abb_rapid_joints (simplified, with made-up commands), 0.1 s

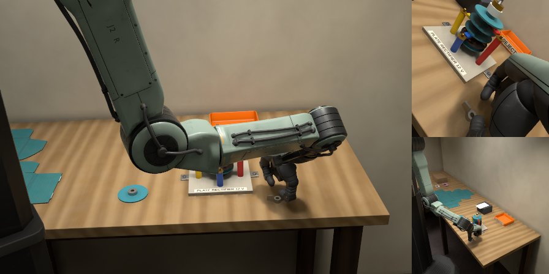R joints 13 6 81 40 -90 -94, 490 44 877, 1 5 -100, 16 99 5, 18, tips 22 29 129, 23 79 130, 8 52 88, -14 49 78. Torso joints 840. Base. Camera -135 -673 1528, 46 76 -47, 84 -54 -5
MoveAbsJ [12.6,5.9,81.3,39.8,-90.0,-94.3], v10, fine, tool0;
g_MoveTo 17.7;
Set_thumb [22.0,28.9,128.5];
Set_index [23.1,79.1,130.5];
Set_middle [7.8,52.4,88.1];
Set_ring [-13.7,48.7,78.1];
Set_torso [840.4];
Set_base [0.0,0.0,0.0];

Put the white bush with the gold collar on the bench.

MoveAbsJ [9.6,3.6,89.9,40.0,-92.7,-88.2], v400, fine, tool0;
g_MoveTo 24.2;
Set_thumb [22.0,25.9,128.5];
Set_index [22.2,84.2,130.6];
Set_middle [7.8,52.1,89.8];
Set_ring [-13.7,48.3,79.8];
Set_base [-0.1,0.0,0.0];
